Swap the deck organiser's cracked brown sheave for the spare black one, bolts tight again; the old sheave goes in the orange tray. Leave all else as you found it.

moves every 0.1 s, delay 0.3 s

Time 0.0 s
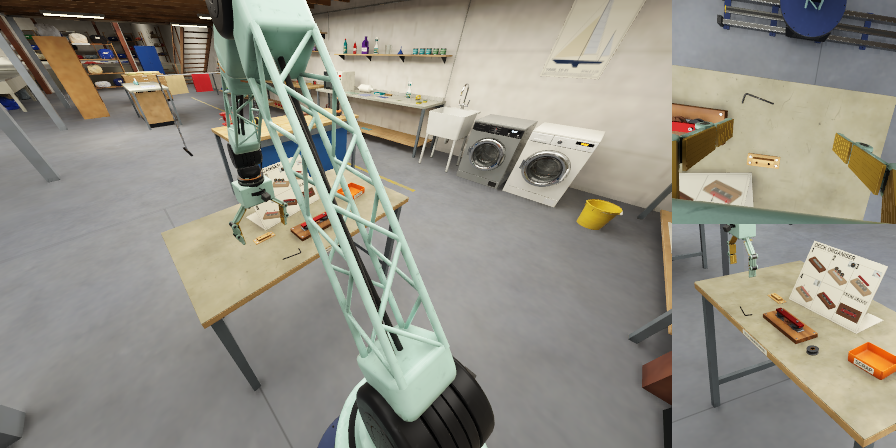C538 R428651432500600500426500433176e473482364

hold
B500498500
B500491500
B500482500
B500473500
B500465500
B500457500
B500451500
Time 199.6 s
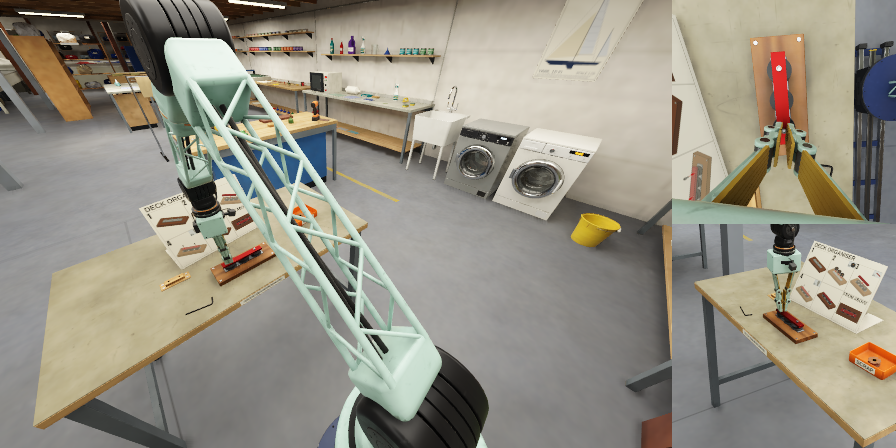C538 R388673416500600500543500410007e444499362

R500500500500540500500
R500500500500539500500
R500500500500539500500
R500500500500540500500
R500500500500539500500
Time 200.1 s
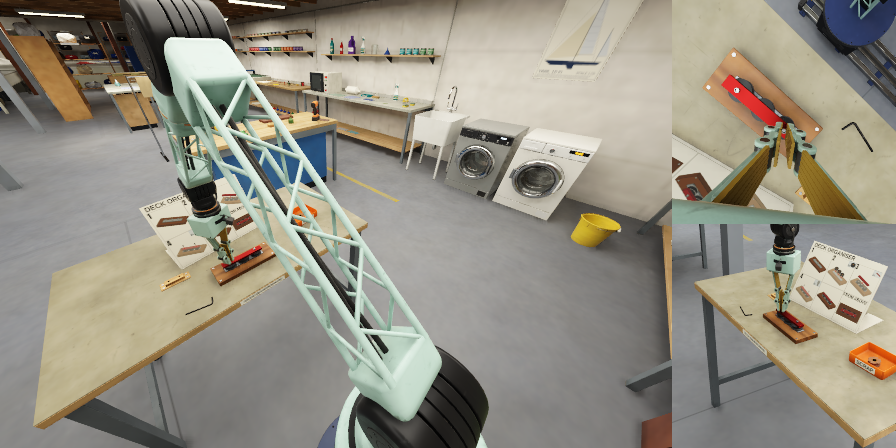C538 R388673416500600500469500405007e444499361

R500500500500539500500
R500500500500540500500
R500500500500539500500
R500500500500539500500
R500500500500540500500
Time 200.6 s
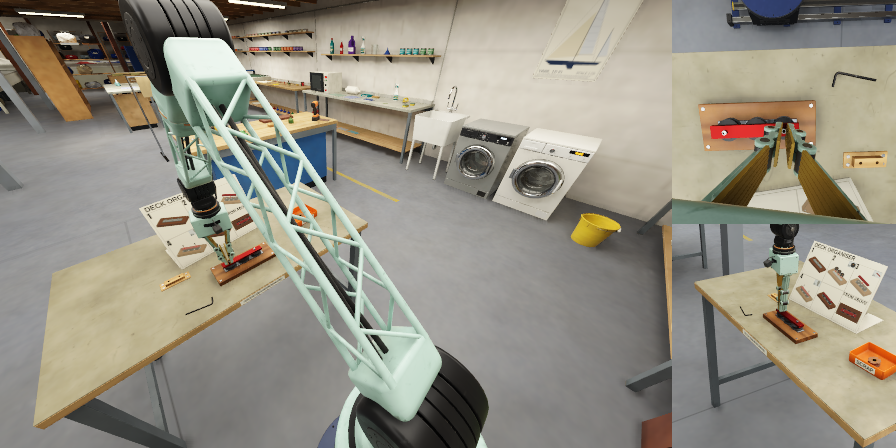C538 R388673416500600500412500453007e444499361

R500500500500539500500
R500500501500539500500
R500500501500539501500
R500500500500540501500
R500500500500539500500
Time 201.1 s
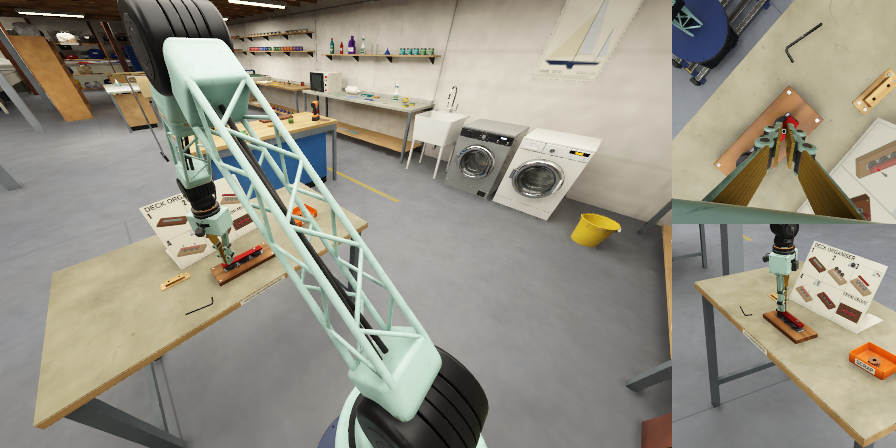C538 R388673415500600500404500527007e444499361

R500500500500539499500
R500500500500539500500
R500500500500540501500
R500500500500540501500
R500500500500539500500
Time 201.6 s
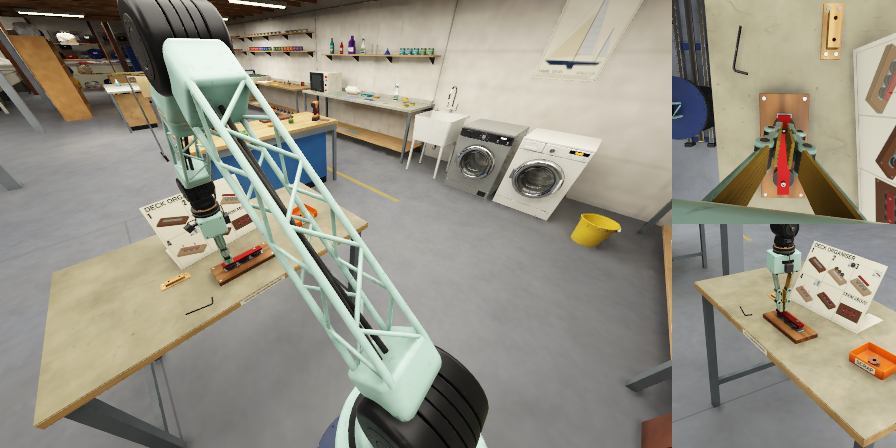C538 R388673416501600500449500586007e444499361

R500500500500534499500
R500500500499523500500
R500500500499513500510
R500500500500506501509
hold
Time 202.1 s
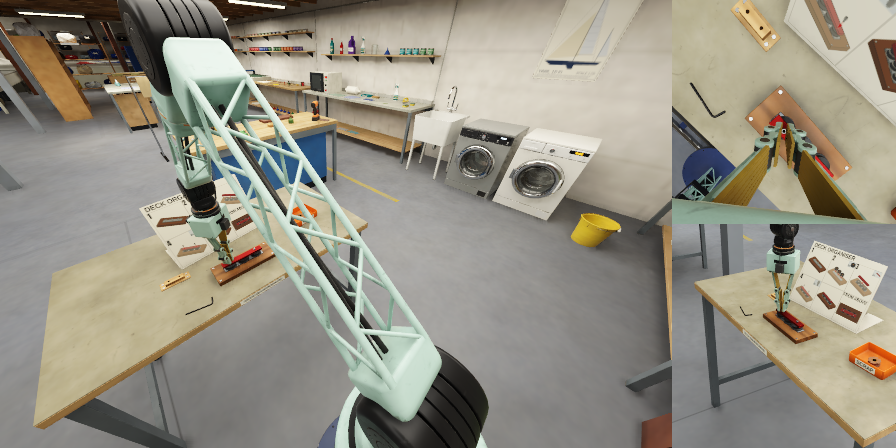C538 R388673416500600500517500599007e444499361

hold
hold
hold
R500500500500492500500
R500500500500476500500
R500500500501464500500
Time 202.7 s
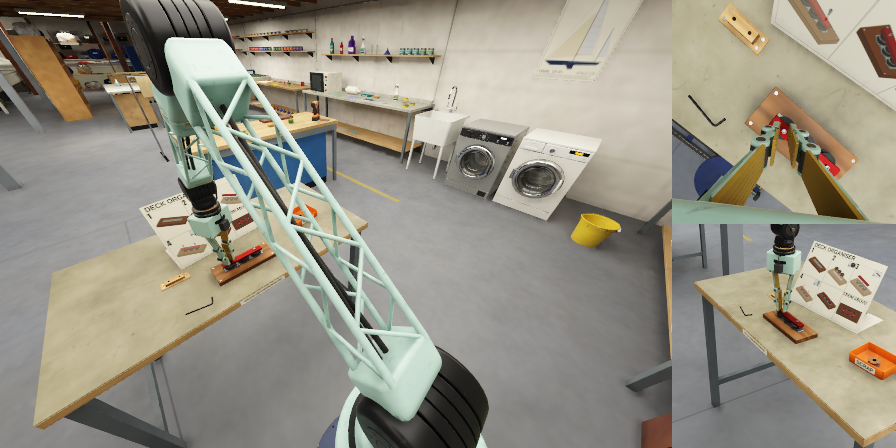C538 R388673416500600500525501597017e444499361

R500500500501461500500
R500500500500461500500
R500500500500460500500
R500500500500460500500
R500500500500461500500
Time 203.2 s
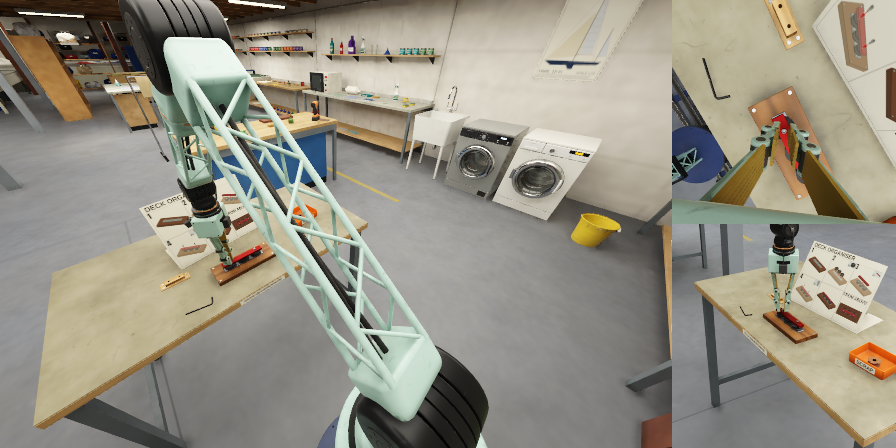C538 R388673416500600500478500598017e444499361

R500500501500461500500
R500500500500461500500
R500500500500461500500
R500500500500461500500
R500500500500461500500
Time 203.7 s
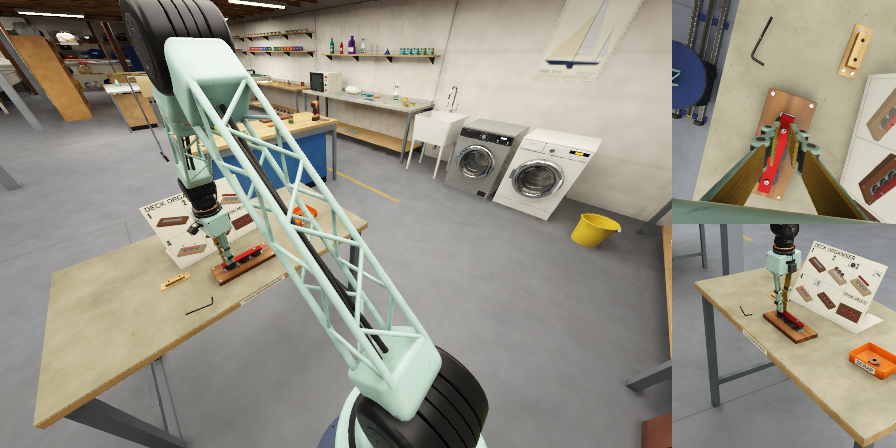C538 R388673416500600500417500555017e444499361

R500500500500460500500
R500500500500461500500
R500500500500461500500
R500500500501461500500
R500500500501461500500
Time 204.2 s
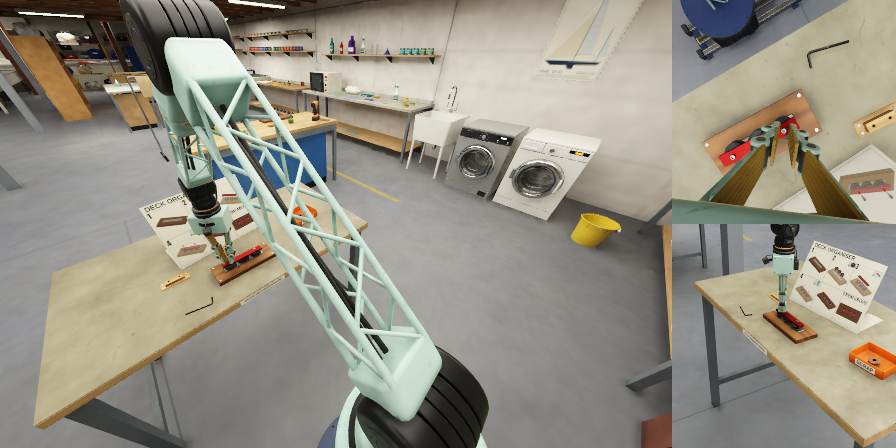C538 R388673416500600500402499482017e444499362

R500500499500461500500
R500500500500460500500
R500500500500460500500
R500500500500461500500
R500500500500461500500
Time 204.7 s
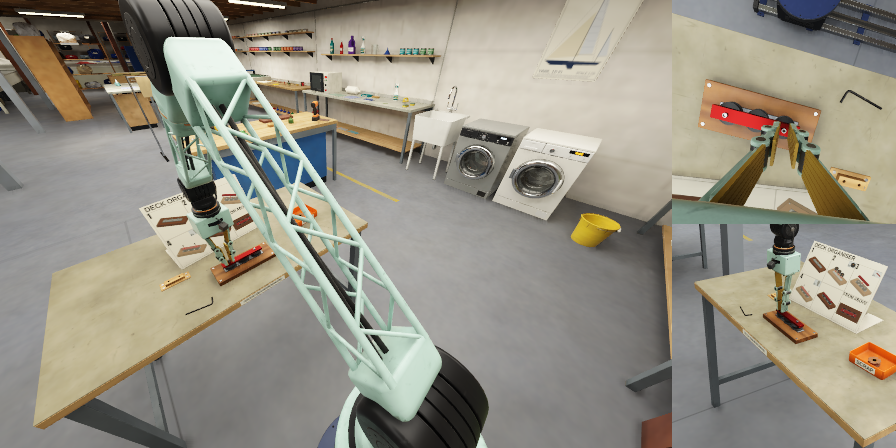C538 R388673416500600500441500419017e444499361

R500500500500461500500
R500500500500461500500
R500500500500460500500
R500500500500461500500
R500500500500461500500
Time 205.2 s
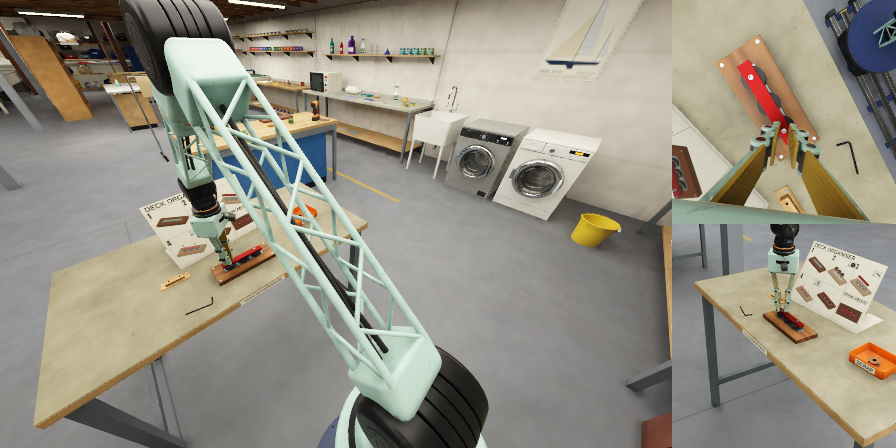C538 R388673416500600500513500401017e444499361

R500500500500460500500
R500500500500460500500
R501500500500461500500
R500500500500461500500
R500500500500461500500
